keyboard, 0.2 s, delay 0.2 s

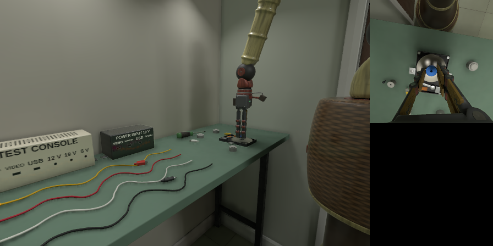R 269 215 825, -1 100 0, -56 0 -83, 33. Camera 1083, 0 19 98, 100 2 0

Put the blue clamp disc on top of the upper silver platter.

> d1 f5 w1 x3
